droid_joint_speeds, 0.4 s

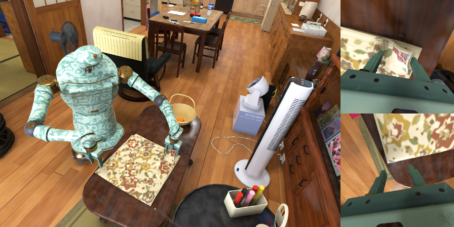R joints 102 23 -82 89 100 -100 -32, 654 -72 574, 10 8 -99, 78 62 13, 56. L joints 84 43 -53 59 98 -105 -11, 684 417 506, -4 -3 -100, 79 61 -5, 71. Torso joints 12. Camera 1501 -81 1598, -69 38 -62, 42 90 9

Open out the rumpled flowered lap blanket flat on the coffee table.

[0.00, 0.00, 0.00, 0.00, 0.00, 0.00, 0.00, 0.49, 0.02, 0.02, 0.00, 0.03, 0.03, -0.05, 0.04, 0.31, 0.000]
